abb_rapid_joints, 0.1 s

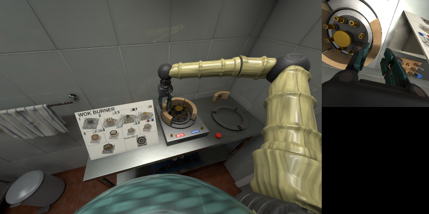R joints 109 43 72 115 -79 -80 -116, 658 -123 192, 0 0 -100, -9 100 0, 42. Torso joints 677. Base. Camera 132 -13 680, 72 -11 -69, -16 -99 0
MoveAbsJ [109.2,43.3,72.4,115.4,-79.2,-80.4,-116.1], vmax, fine, tool0;
g_MoveTo 42.3;
Set_torso [676.6];
Set_base [0.0,0.0,0.0];

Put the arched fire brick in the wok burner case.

Set_base [-0.1,0.0,-0.7];
